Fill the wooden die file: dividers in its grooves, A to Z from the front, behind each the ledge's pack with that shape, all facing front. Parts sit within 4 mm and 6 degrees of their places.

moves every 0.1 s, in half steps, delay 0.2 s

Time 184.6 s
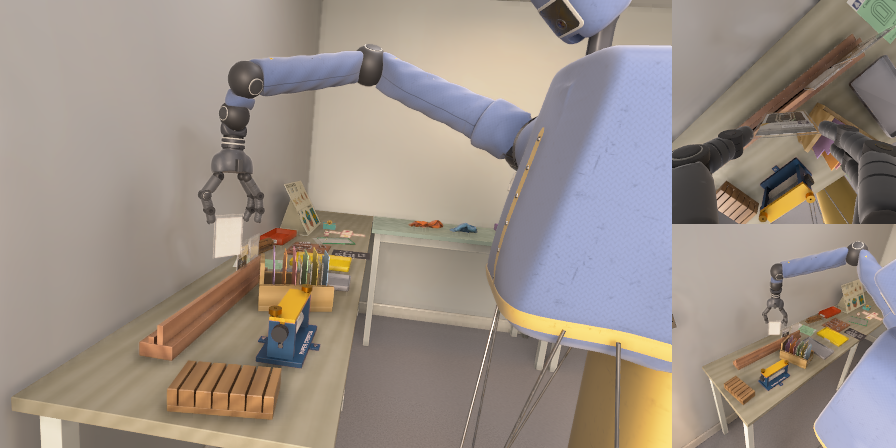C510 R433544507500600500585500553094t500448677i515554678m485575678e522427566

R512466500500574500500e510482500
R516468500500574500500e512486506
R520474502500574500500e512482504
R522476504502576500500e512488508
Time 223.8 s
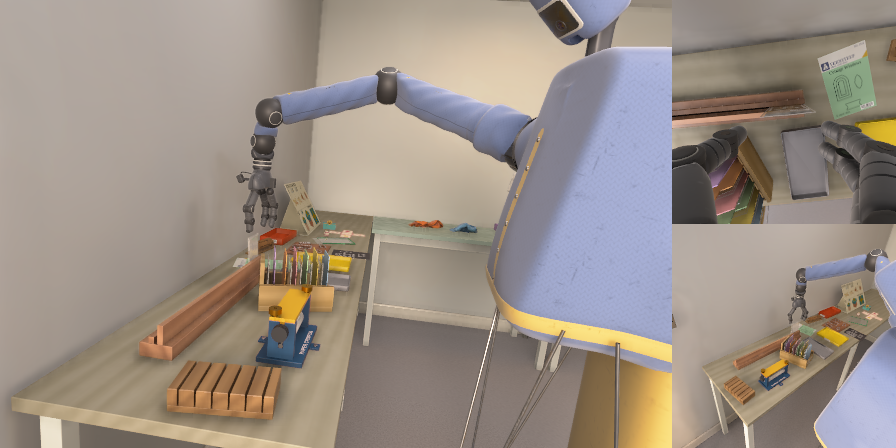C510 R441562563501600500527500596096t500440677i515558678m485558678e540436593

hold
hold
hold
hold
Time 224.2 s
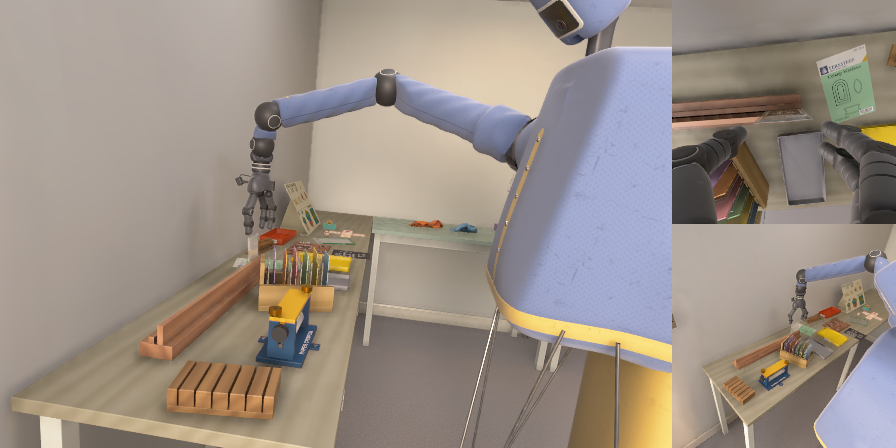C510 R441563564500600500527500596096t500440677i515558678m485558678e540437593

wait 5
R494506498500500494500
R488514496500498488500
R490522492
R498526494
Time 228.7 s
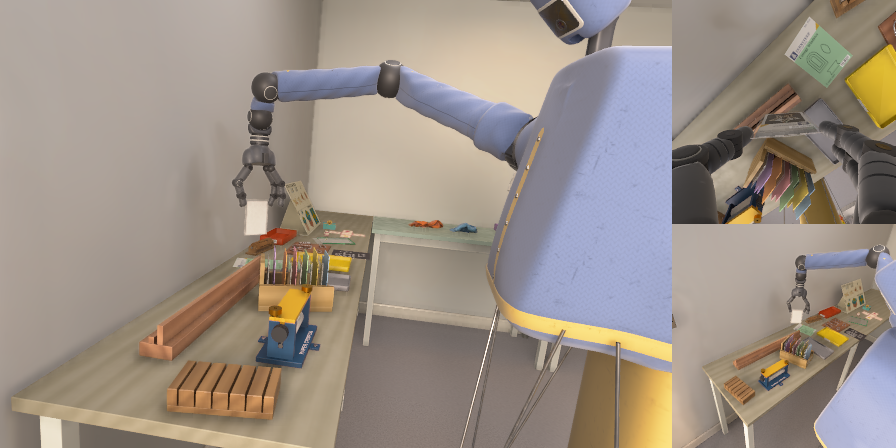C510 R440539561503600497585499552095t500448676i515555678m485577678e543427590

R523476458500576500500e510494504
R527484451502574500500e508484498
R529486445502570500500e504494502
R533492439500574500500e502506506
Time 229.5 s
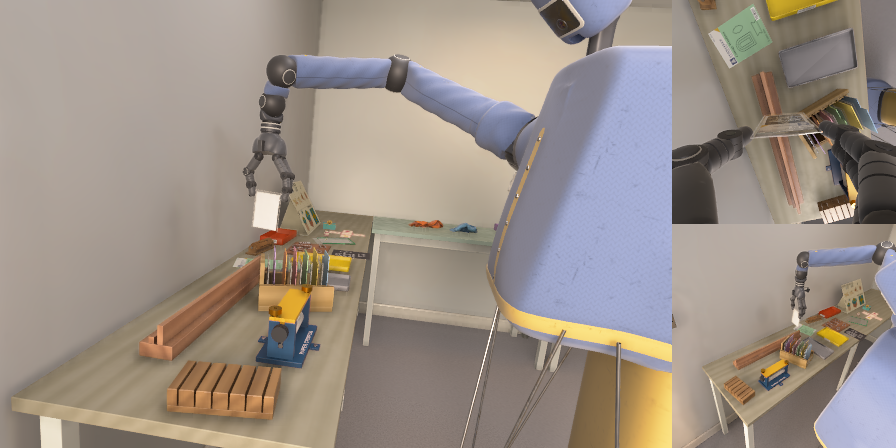C510 R452532540499600499580500441095t500448676i515555678m485577678e547426593

R533500435500572498500e494480482
R535502433500568498500e496468476
R537506437500562500500e495466474
R533510443500552500500e495470474
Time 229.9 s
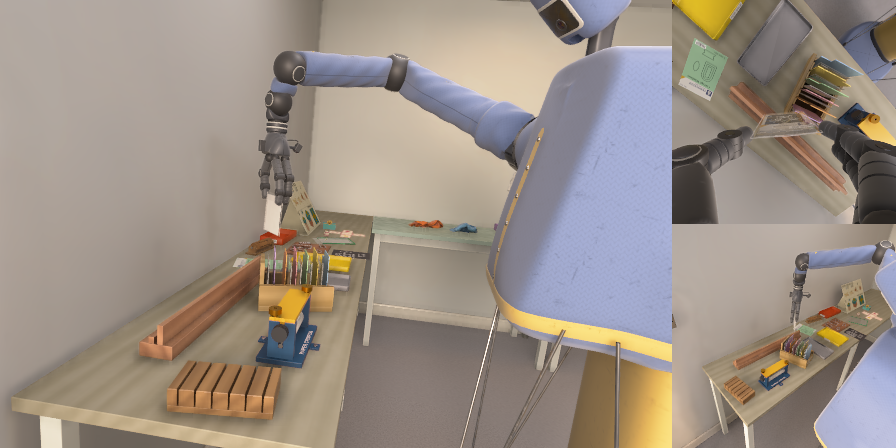C510 R458532528500600500544500410095t500448676i515555678m485577678e546422589

R527512451498542500500e492488482
R519510466498526498500
R514508476498514498500
hold
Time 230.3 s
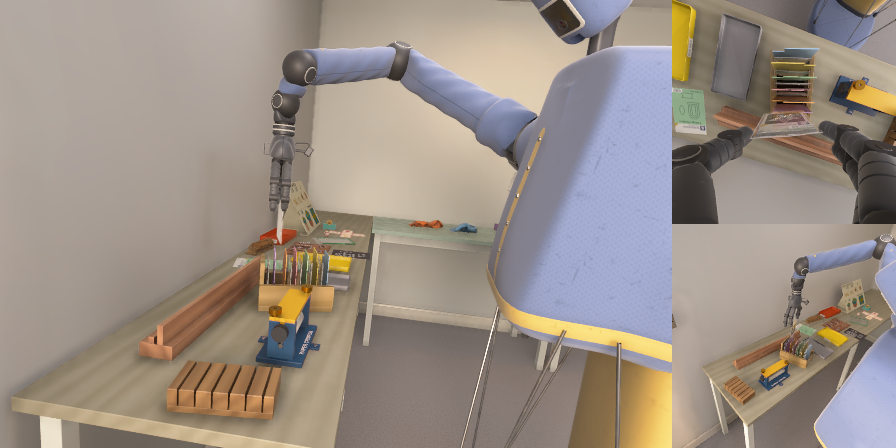C510 R465535517500600500509501400095t500448676i515555678m485577678e545417585

R504500494
hold
hold
R502502498500500502500
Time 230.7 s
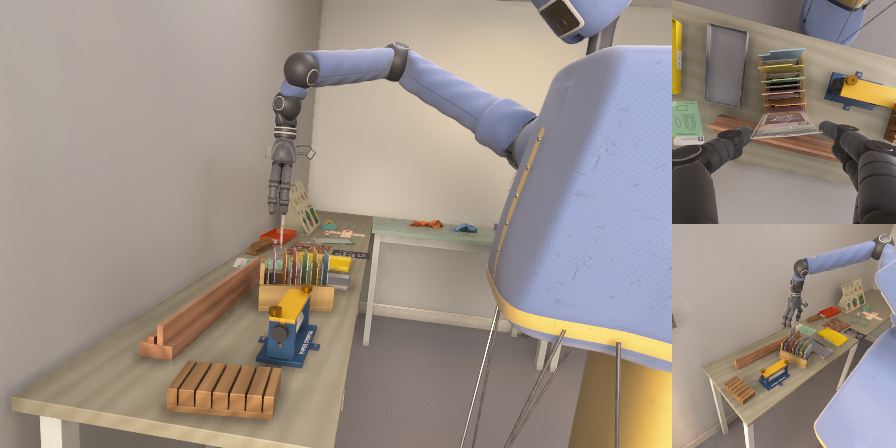C510 R466536515501600500506500400095t500448676i515555678m485577678e544418585

R502512498
R502528498500500502500
R502546496500500504500
R502566498e484540510
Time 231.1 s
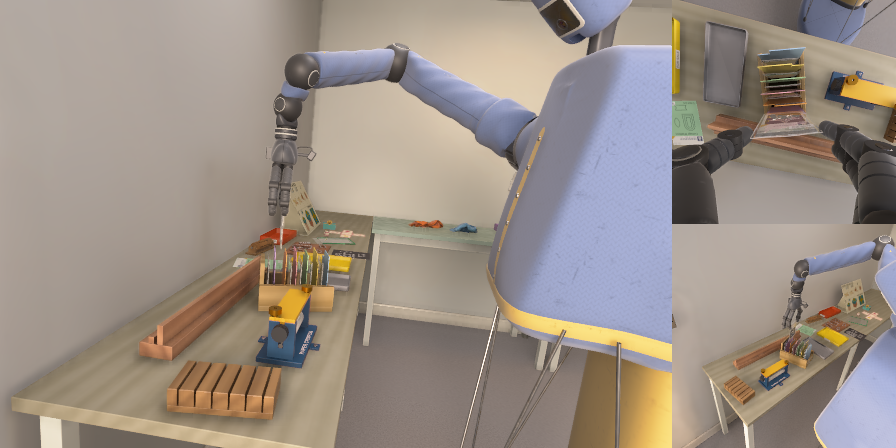C510 R466538515500600500506500400095t500448676i515555678m485577678e544420586

R504582498500500504500e480546510
R502584496e476550508
R502578496e476550508
R502556498
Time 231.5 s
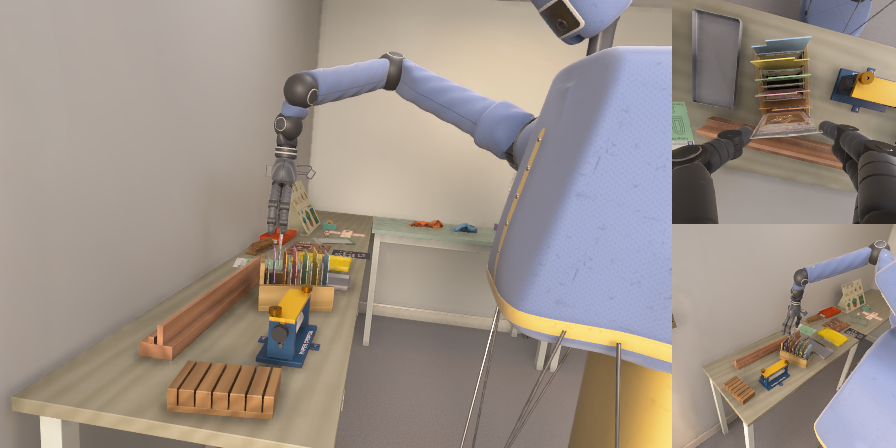C510 R466554515498600500506500400095t500448676i515555678m485577678e539429587

R502532498
R504514498
R502502496
hold
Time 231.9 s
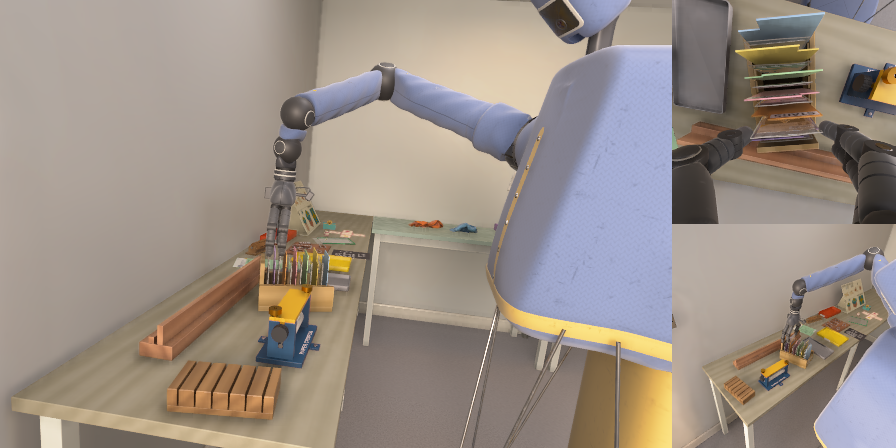C510 R466565515497600500506500400095t500448676i515555678m485577678e537434588

hold
hold
R502500498
R502504498
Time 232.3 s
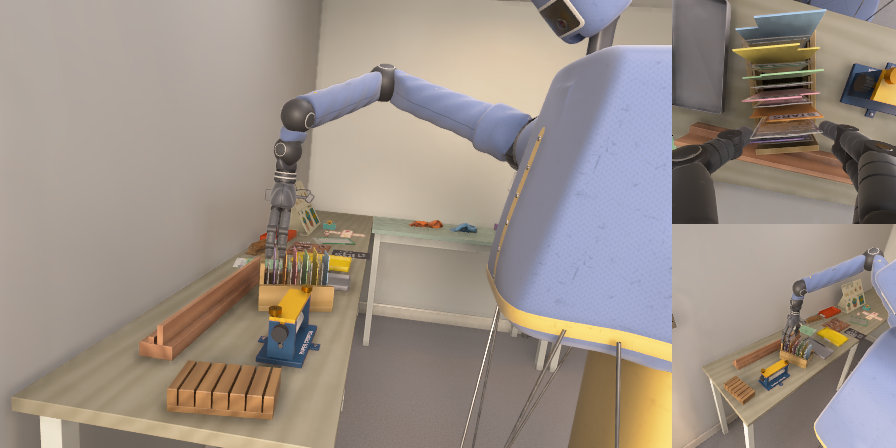C510 R466565515497600500506500400095t500448676i515555678m485577678e537435588

R502510498
R502518496
R502526496
R500530498
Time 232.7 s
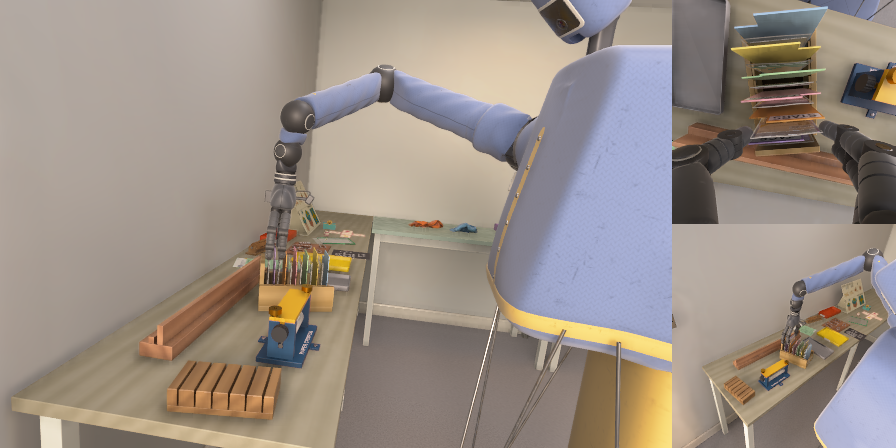C510 R466567515497600499506500400095t500448676i515555678m485577678e536436588

R500528498e490518498
R502522498
R502514498
R502508498
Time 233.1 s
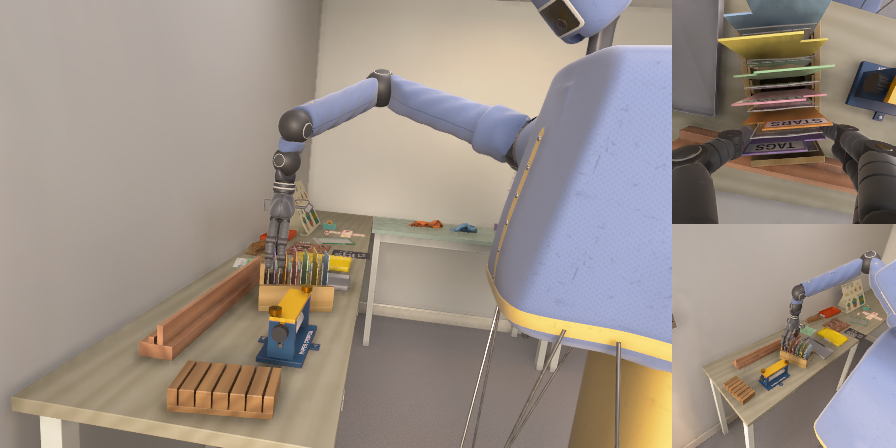C510 R466574515497600500506500400095t500448676i515555678m485577678e534440588

R502504498
hold
hold
hold
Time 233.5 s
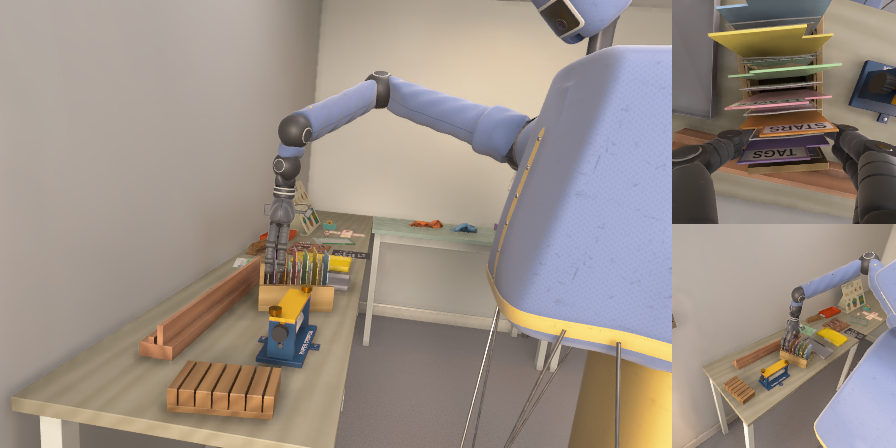C510 R466576515497600500506500400095t500448676i515555678m485577678e533441588

R500500496t500501500i500500499m500501500
R500502498
R502502498
R502500498i500499500m500501500
hold
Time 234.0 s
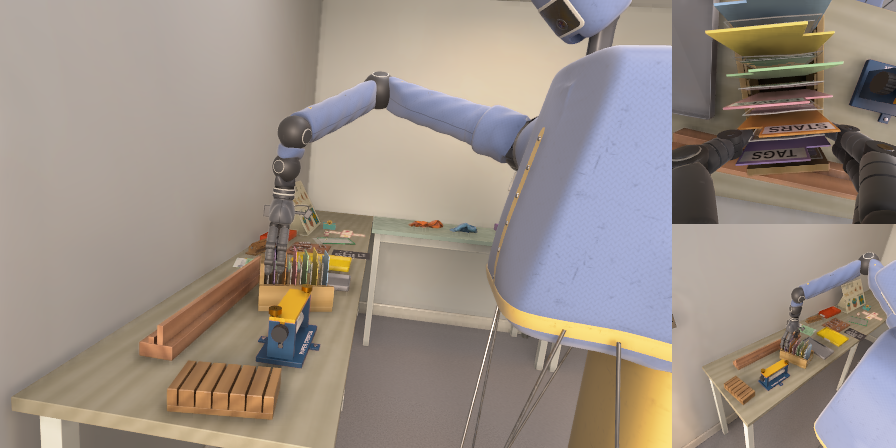C510 R466577515497600500506500400096t500448676i515556677m485578678e533441588

hold
Rt500498500i500499500
Ri500500499
Rt500498500i500500499
Rt500498500i500501500
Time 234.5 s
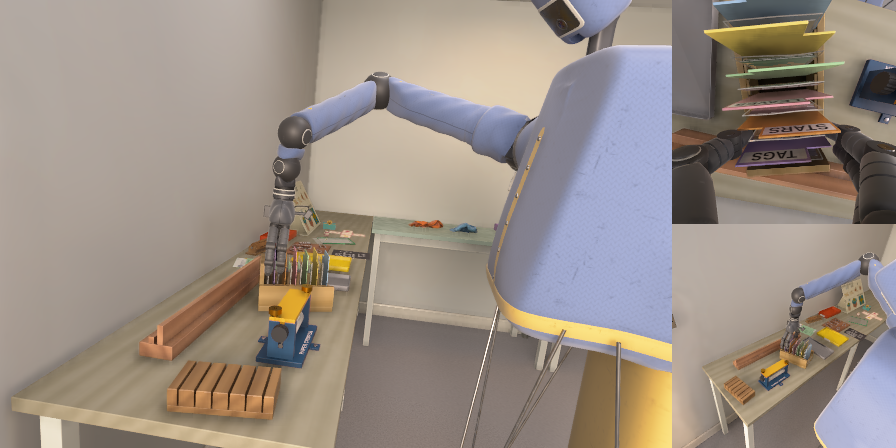C510 R466577515497600499506500400098t500447676i515555677m485578678e533441588

Rt500498500i500500501
Rt500498500
Rt500498500
Rt500498500
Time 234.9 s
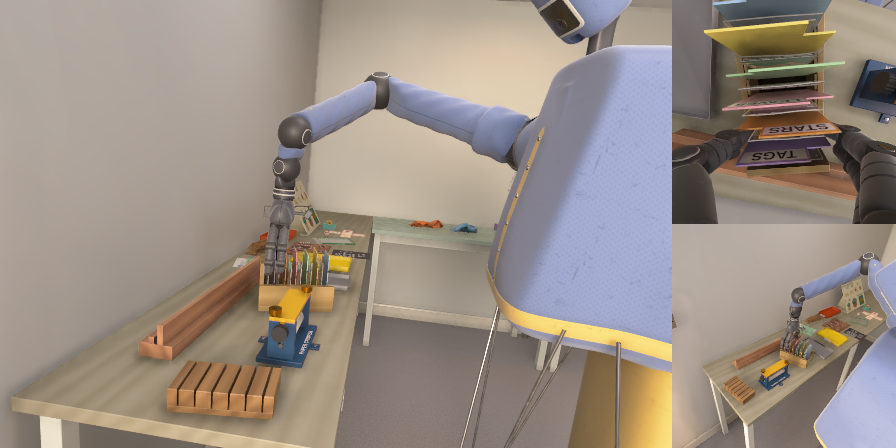C510 R466577515497600500506500400100t500445676i515556678m485578678e533441588

Rt500498500
Rt500498500
Rt500497500
hold
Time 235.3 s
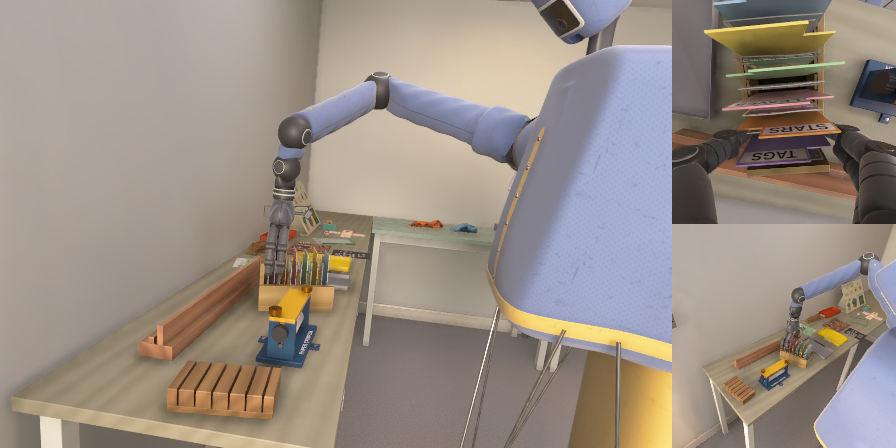C510 R466577515497600500506500400102t500442676i515555678m485578678e533441588

R502498496t500497500
R502498494t500497500
R502494492
R502474492t500498500
R504454496t500498500
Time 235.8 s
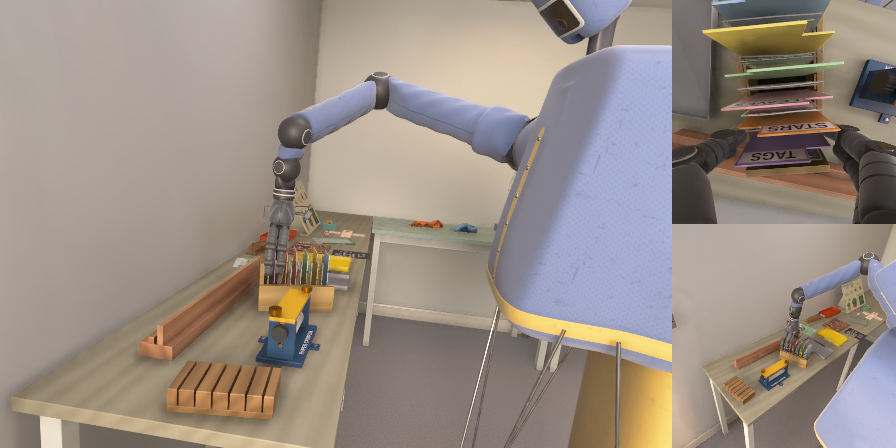C510 R466577514497600500506500400106t500439676i515555678m485578678e533441588

R504446498e514470498
R502450496t500498500
R500466496
R500486498
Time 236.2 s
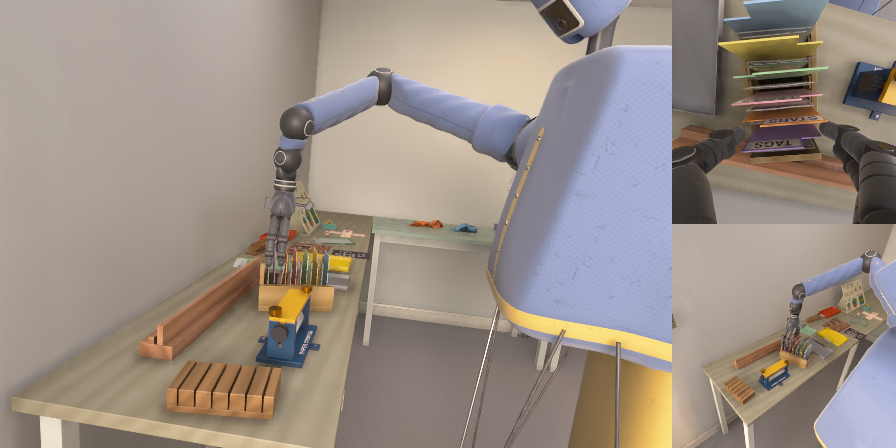C510 R466567514497600499506500400108t500437676i515555678m485578678e536435587

Rt500499500
Rt500499500
hold
Rt500499500
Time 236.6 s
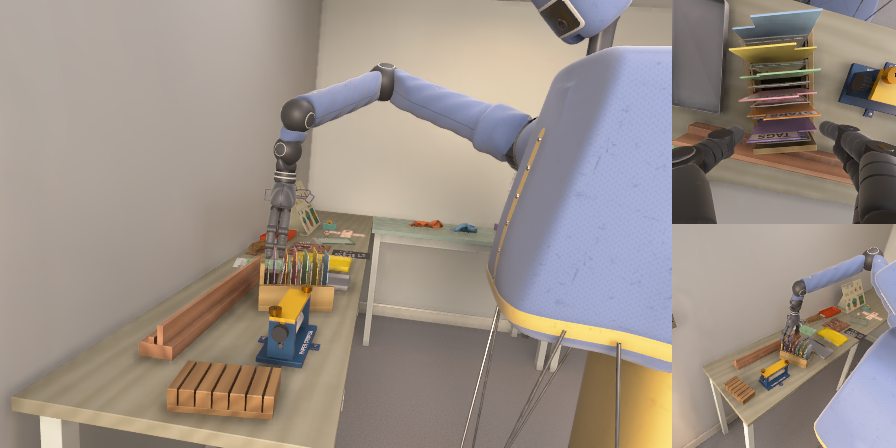C510 R466565514497600499506500400109t500436676i515555678m485578678e536434587

R502494496t500503500i500495500m500496500
R502480496500496500500t500510500i500488500m500488500
R504468496500490500500i500488500
R506470494500470498500t500507500i500488500m500488500
R510482492498450498500t500504500i500488500m500488500e506486498
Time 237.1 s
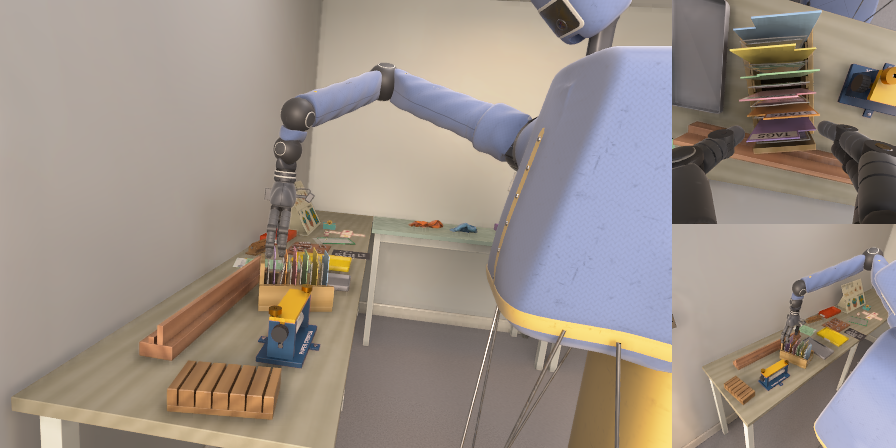C510 R466562514497600499509500400092t500443676i515546678m485569678e537432588

R510492490498438498500t500503500i500488500m500488500e504488496
R510496490498432498500t500505500i500488500m500488500e500488492
R510498488498430496500t500510500i500488500m500488500e496490490
R510498488498428496500t500512500i500488500m500488500e494488488
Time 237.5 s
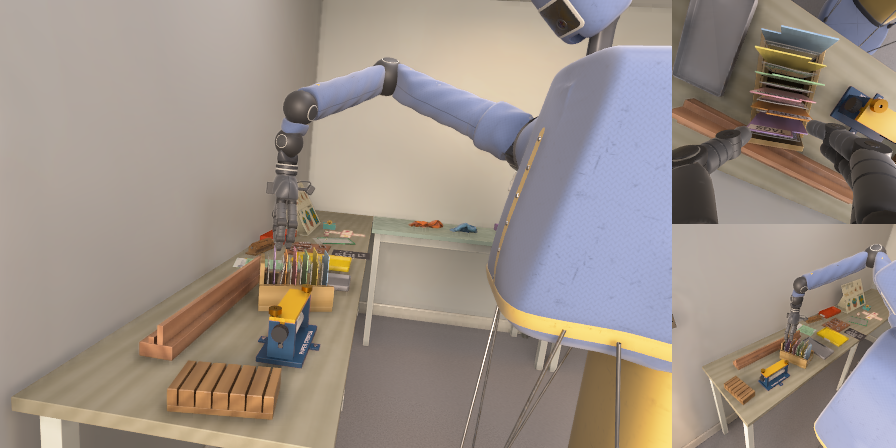C510 R468560513499600497544498410077t500447676i515535678m485557678e538429586

R512498488498430496500t500512500i500488500m500488500e494486484
R512496488500430496500t500512500i500488500m500488500e492484480
R510496488500430496500t500512500i500495500m500488500e487484474
R510498488500430496500t500512500i500495500m500488500e488488478
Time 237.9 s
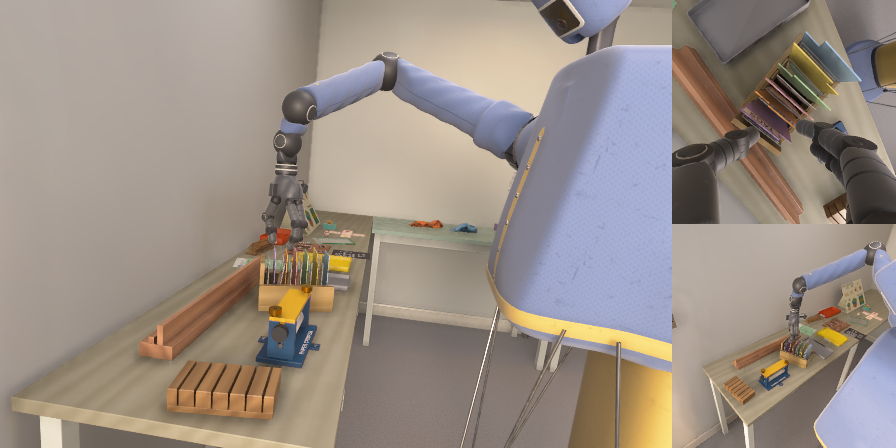C510 R470560511504600496584495446050t500460676i515521678m485543678e537425582

R512498488500430496500t500512500i500497500m500488500e484510490
R512498488502432496500t500512500m500488500e484512490
R508498492502446498500t500512500m500488500e488500484
R506498492502460498500t500505500m500487500e492492484
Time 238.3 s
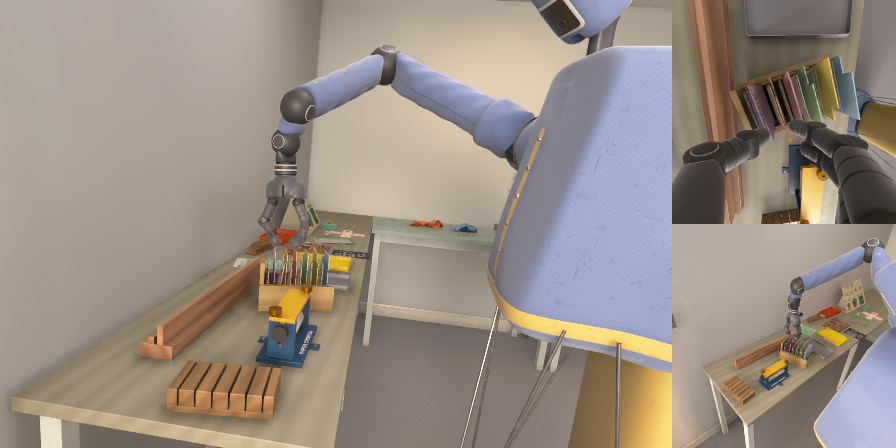C510 R472560509508600499600492495025t500474677i515515678m485529678e534424579

R506496494500478498500t500505500m500493500e494496490
R504498496500492500500m500494500
Rt500502499i500498499m500499499
Rt500505498i500496498m500496498
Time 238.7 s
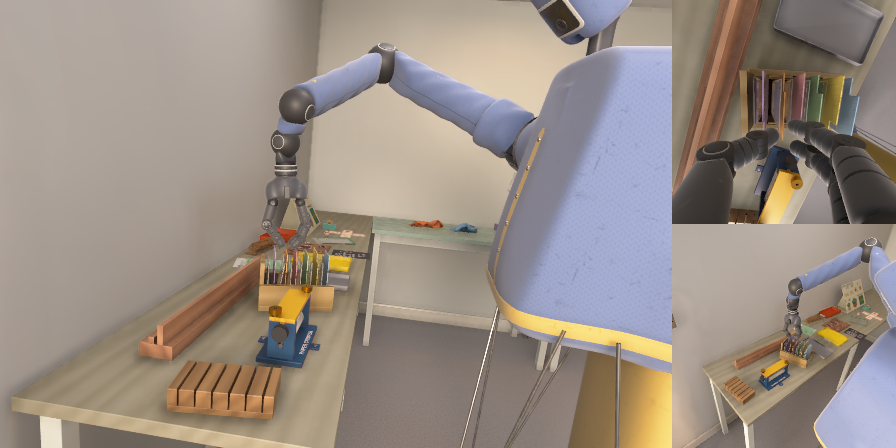C510 R473560508509600502598491520010t500483677i515514678m485517678e533422576

Rt500501500i500500501m500498500
Rt500500501i500501501
hold
hold
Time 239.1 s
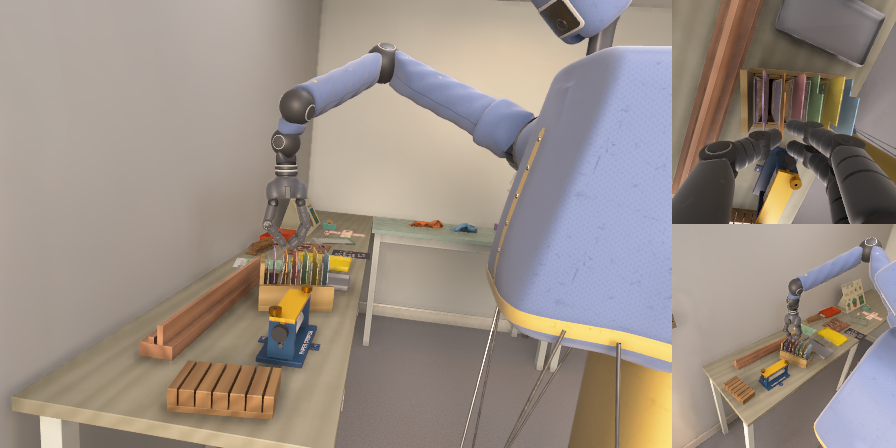C510 R473560508508600502598491520006t500485676i515513678m485514678e533422576

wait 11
R500508496
R498520496
R498526496
R500522496
R502518498
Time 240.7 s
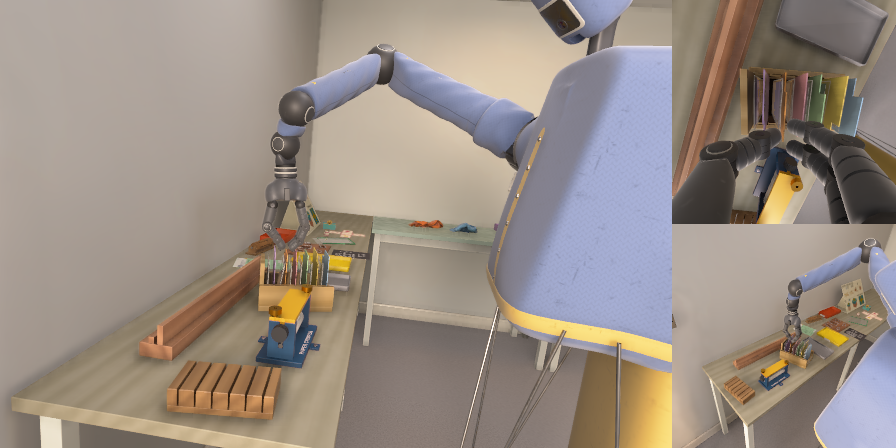C510 R472564508509600502598491520006t500485677i515513678m485514678e531425576

R502516498
hold
hold
hold
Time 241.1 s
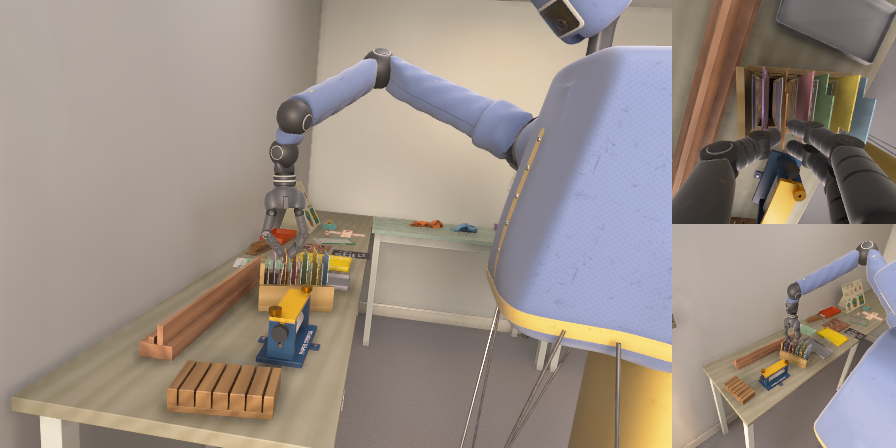C510 R472568508509600502598491520006t500485677i515513678m485514678e530427576

hold
hold
R502498498t500505500i500494500m500495500
hold
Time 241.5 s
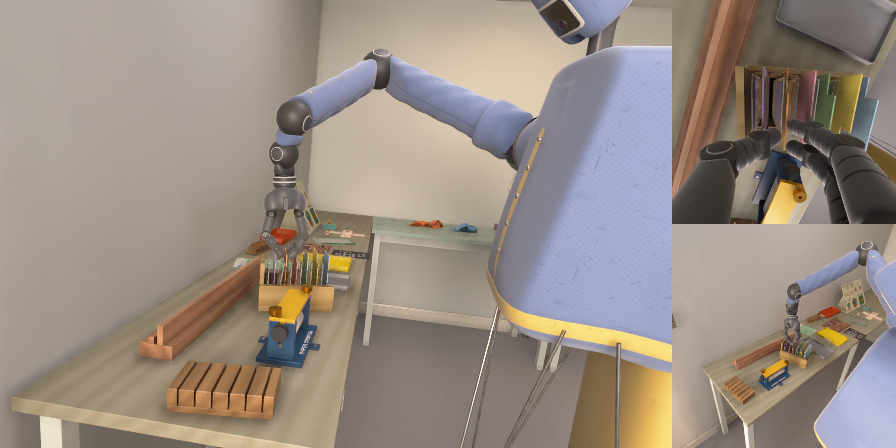C510 R472567508508600502598491520006t500485677i515513678m485514678e530427576

Rt500505500m500494500
Rt500502499i500498499m500499499
Rt500506497i500495497m500496498
Rt500510494i500492495m500493496
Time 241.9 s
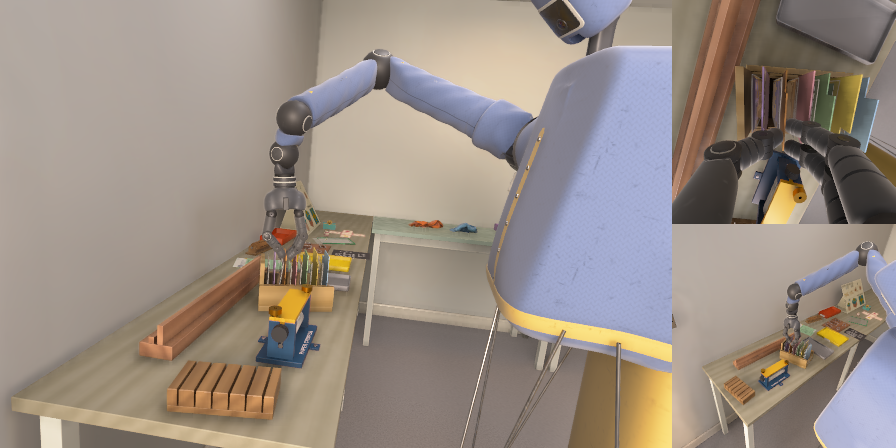C510 R472567508508600502598491520000t500488677i515510679m485510679e530427576

R502486496t500511494i500491495m500492496
R502464496t500511495i500490496m500492497
R502446498i500491497
R502440498e516466494
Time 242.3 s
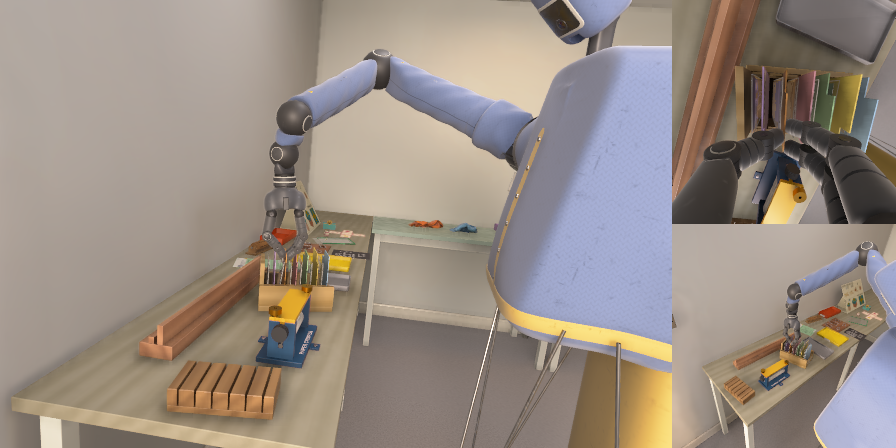C510 R472566507508600502598491520000t500490676i515509677m485509677e531425576

R500454496
R494478494
R492494496
R490498496
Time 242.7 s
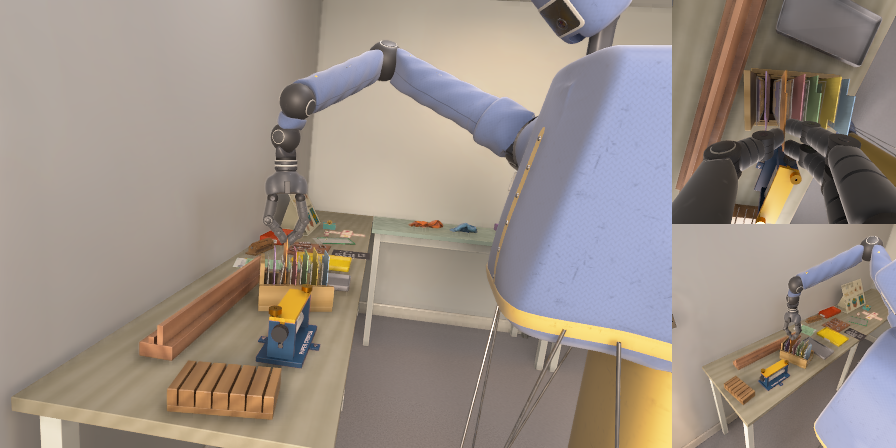C510 R472556507508600502598492520000t500489676i515509678m485509678e534420575

R492498496
hold
R498496496
hold
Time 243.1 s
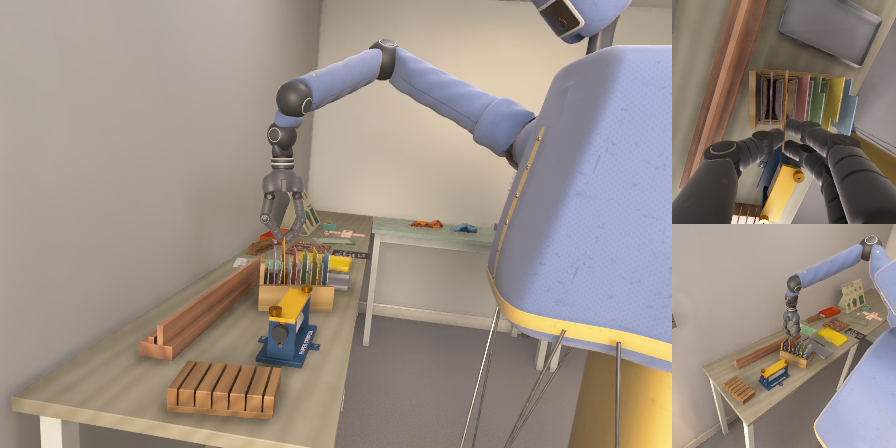C510 R470556507509600502598491520000t500489676i515509678m485509678e533420574

R498498496
R498498496
R496496496
hold
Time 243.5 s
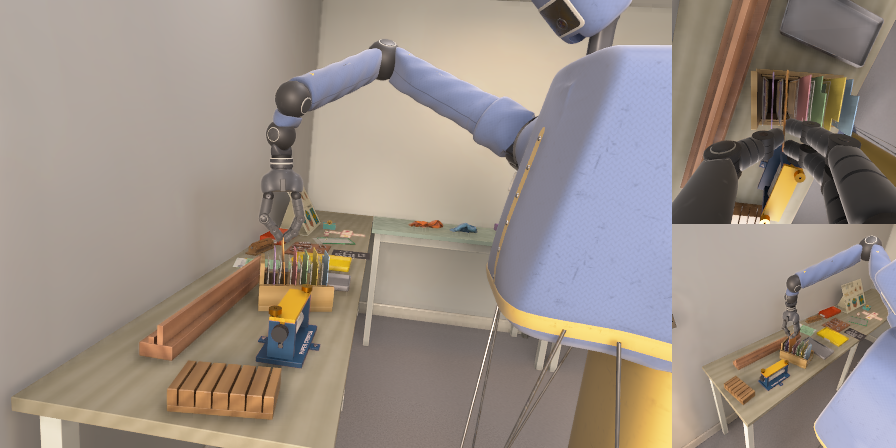C510 R470556507509600502598491520000t500489676i515509678m485509678e533420574

R498498496
R496498496
R494498496
R494496496
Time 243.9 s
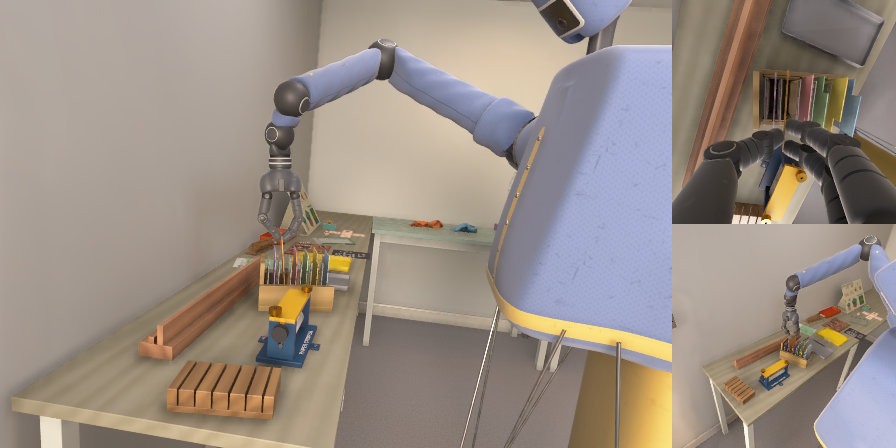C510 R469556507509600502598491520000t500489676i515509678m485509678e532420573

R496496496
R496498496
R496498496
hold
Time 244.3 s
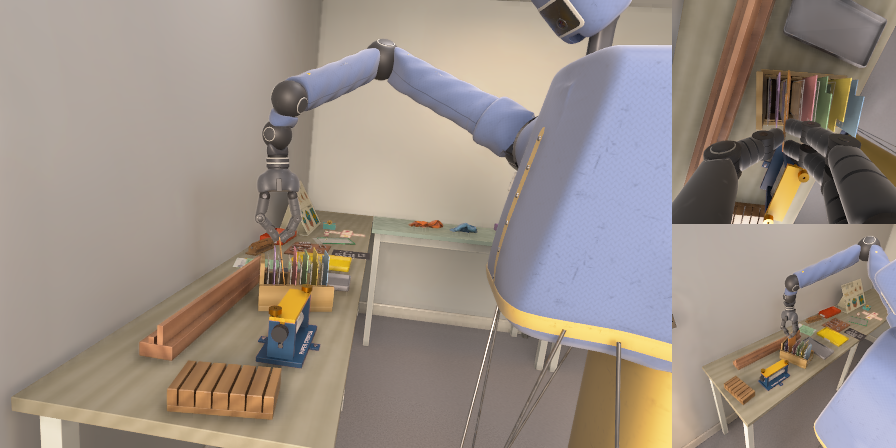C510 R467556506509600502598491520000t500489676i515509678m485509678e531420573

hold
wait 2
R504496498
R506498498
R506498498
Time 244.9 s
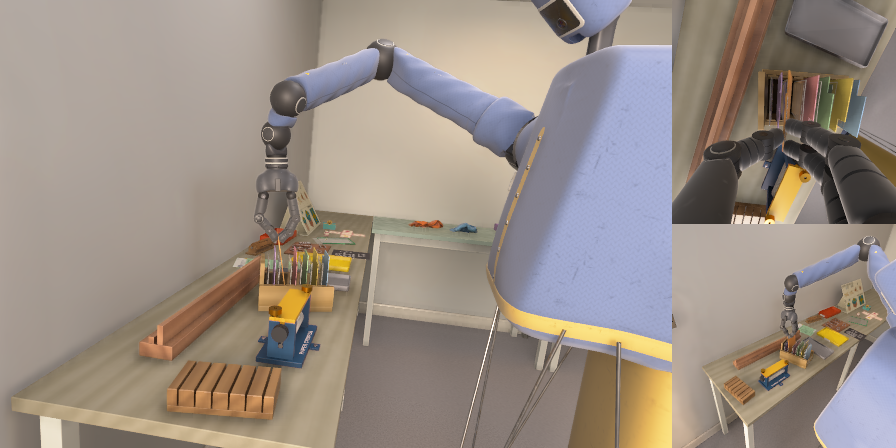C510 R467556506509600502598491520000t500489676i515509678m485509678e531420573

hold
R504496498
R514496500
R530496503
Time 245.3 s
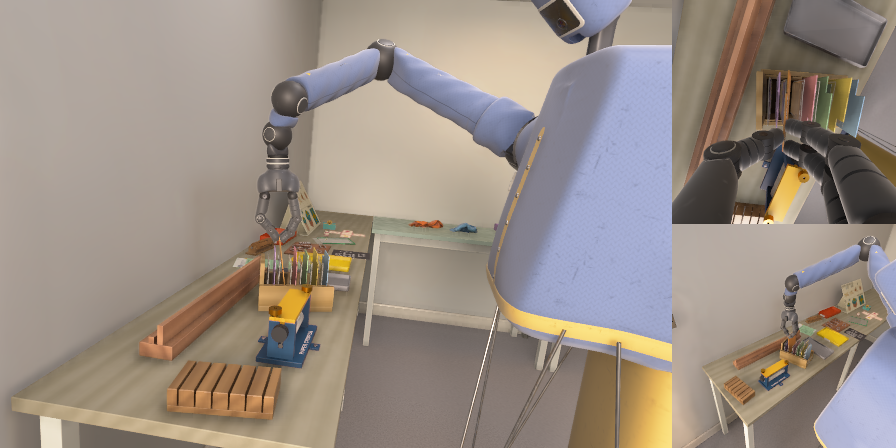C510 R468556506509600502598491520000t500489676i515509678m485509678e532420573

R532508505
R518528502
R506544498e482528498
R500550496e478530494
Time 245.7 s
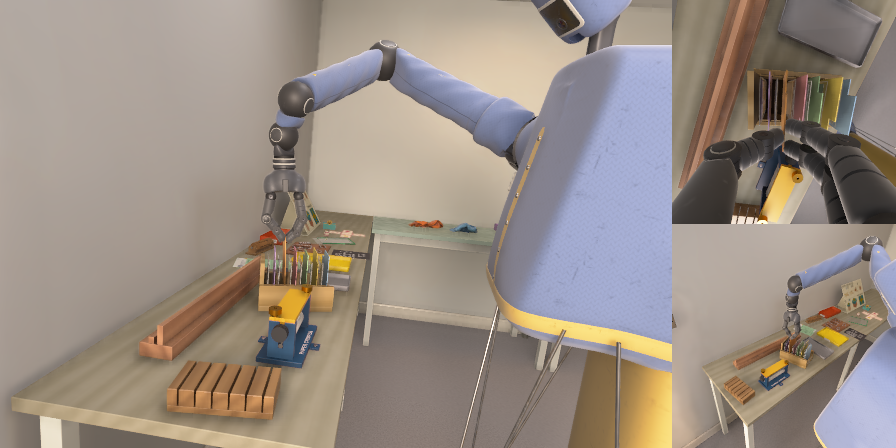C510 R472557508508600502598492520000t500489676i515509678m485509678e533422576

R502540496
R502524498500500500500
R502508498
hold
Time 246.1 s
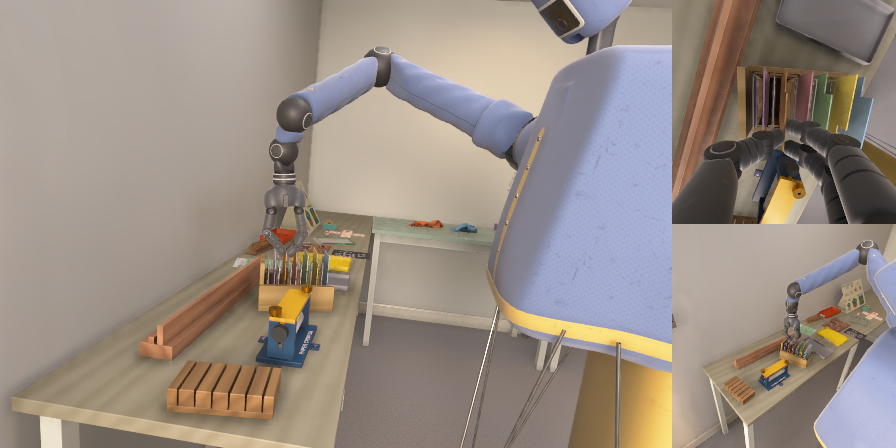C510 R472567507509600502598491520000t500489676i515509678m485509678e530427576

R502498498
hold
hold
Rt500493501i500504500m500504500
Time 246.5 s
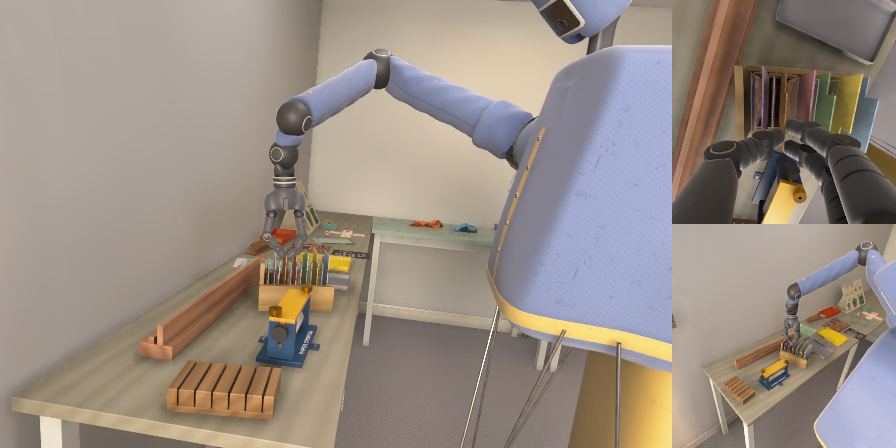C510 R472568508509600502598491520000t500489676i515509678m485509678e530427576

Rt500494500
hold
Rt500495500i500504500m500504500
Rt500498500i500502500m500502500
Rt500500501i500501500m500501500
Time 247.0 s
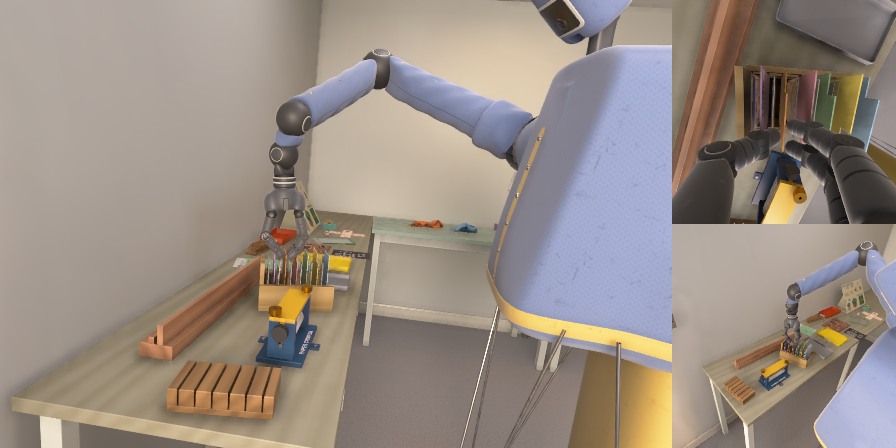C510 R472568508509600502598491520007t500484676i515513678m485513678e530427576

Rt500502501
Rt500503501i500501501
Rt500502500
Rt500499500
Rt500499500
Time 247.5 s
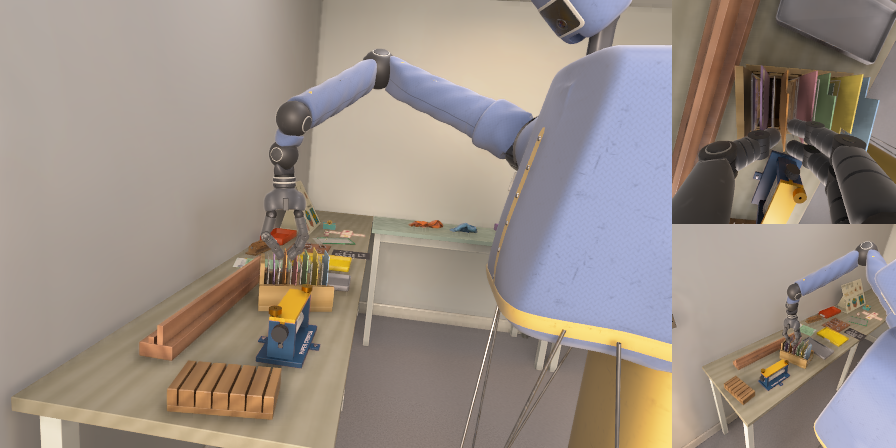C510 R472568508509600502598491520007t500485677i515514678m485514678e530427576

Ri500499500
Ri500500499
hold
hold
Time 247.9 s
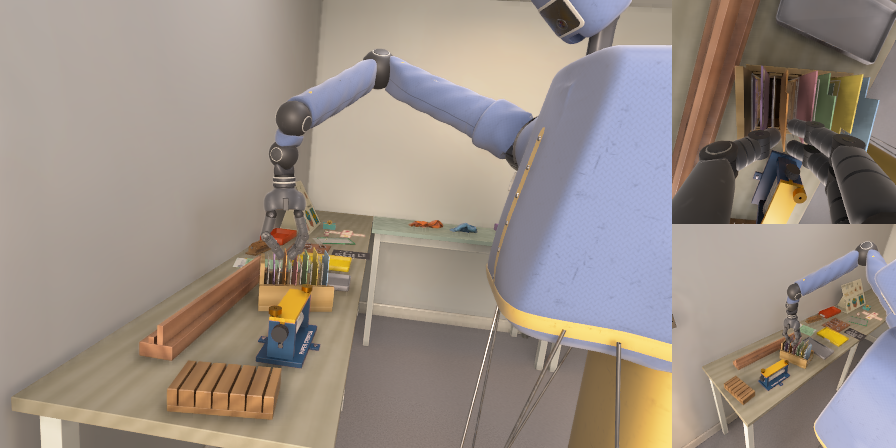C510 R472568508509600502598491520007t500484677i515513678m485514678e530427576

R502478496i500501501
R502460496i500501501
R502446498
R502444498
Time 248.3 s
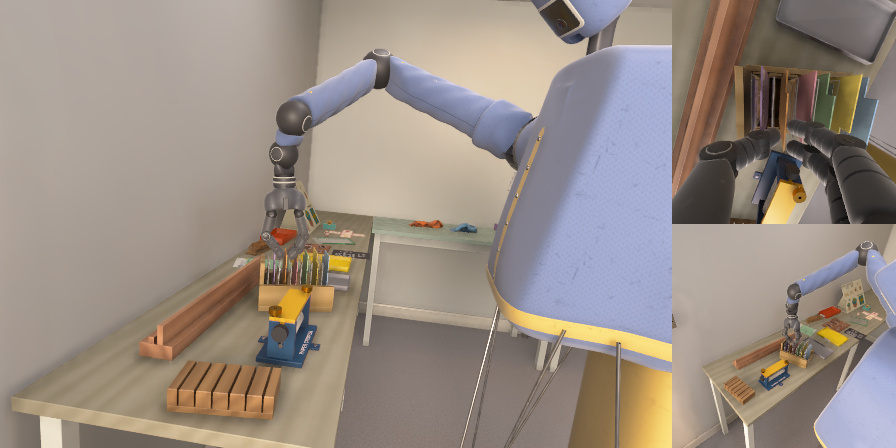C510 R472564507509600502598491520008t500484677i515514678m485514678e531425576

R502462498
hold
hold
hold
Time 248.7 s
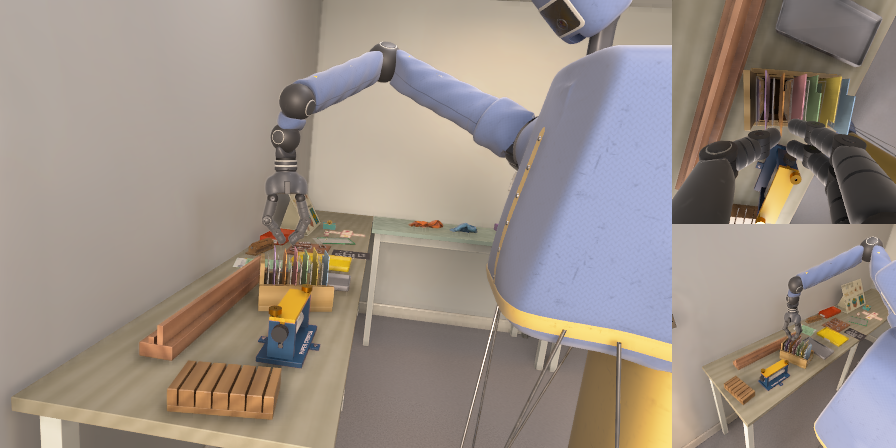C510 R473557508508600502598491520008t500484677i515514678m485514678e534421576

R512476494t500496500i500504500m500504501e512484500
R528454489500500504500t500488500i500512500m500512501
R554442485500500508500t500480500i500520500m500520501
R572444481498500510500t500475500i500526500m500525500
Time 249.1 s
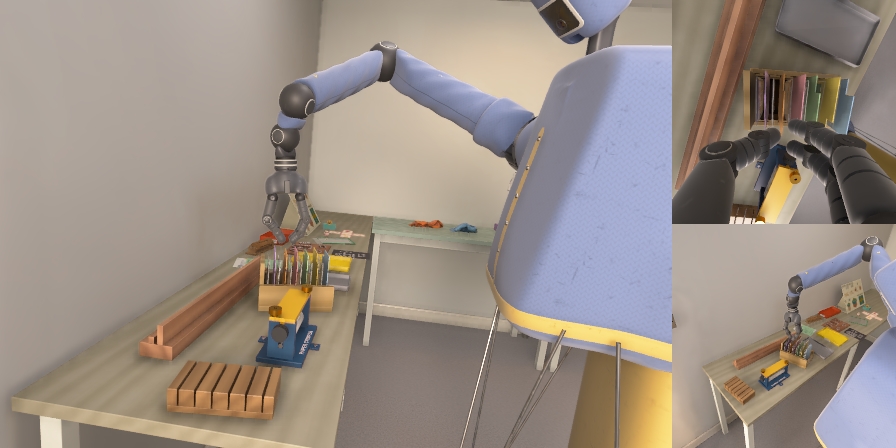C510 R474554507508600502598491520011t500482677i515516678m485516678e537417577

R570452483498500508500t500473500i500528500m500528500
R552464485498500506500t500473499i500528499m500528499e538480523
R530480489t500473499i500528499m500528499
R512490494500500500500t500479499i500521499m500522499
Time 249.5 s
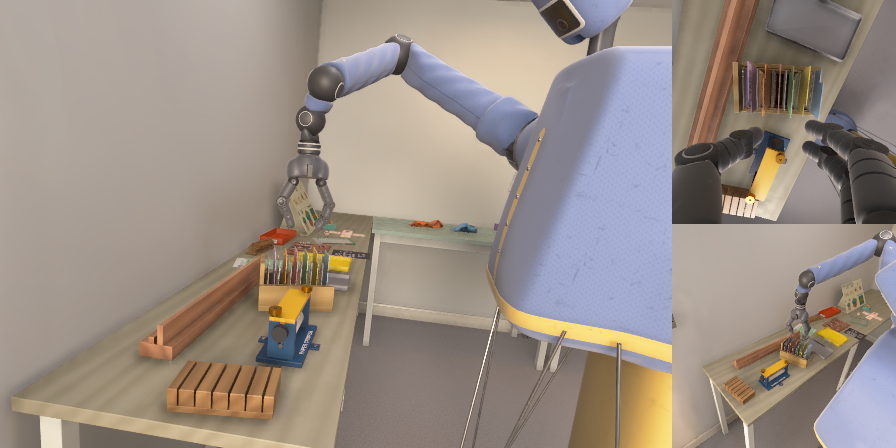C510 R487543504501600501598499520069t500453677i515545679m485545679e548411583

Ri500513500
hold
hold
hold
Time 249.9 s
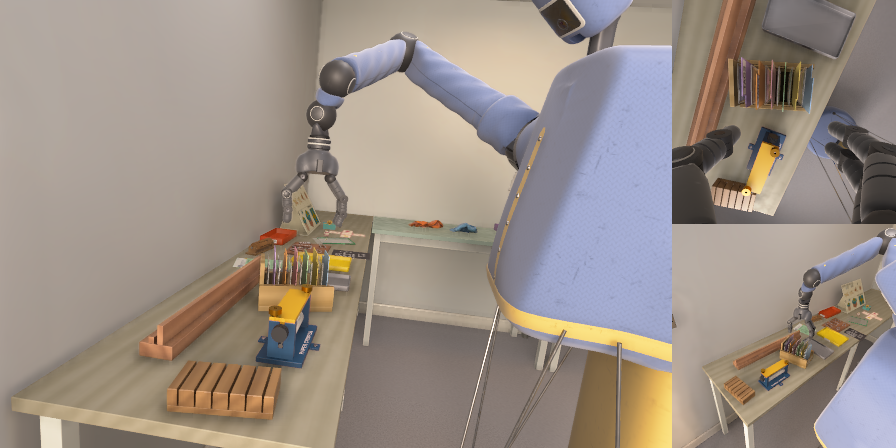C510 R489541503500600501598500520118t500429676i515569678m485570678e549411583

hold
R502498496
hold
hold
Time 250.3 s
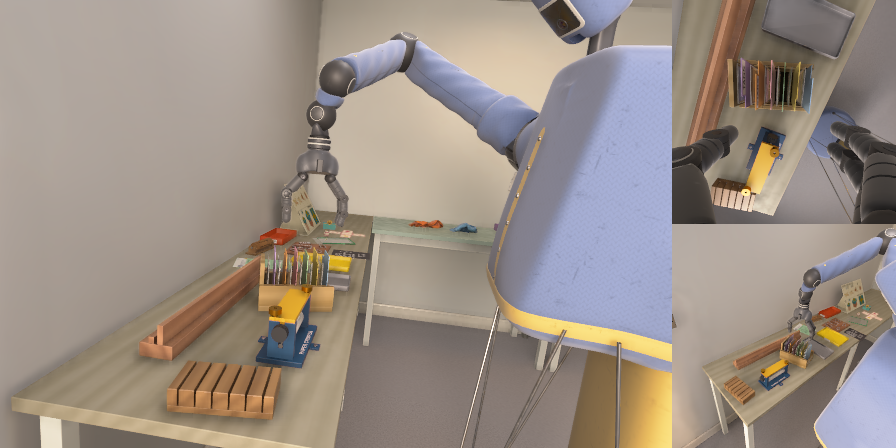C510 R490541503500600500598500520120t500428676i515570678m485570678e549411583

hold
hold
hold
hold
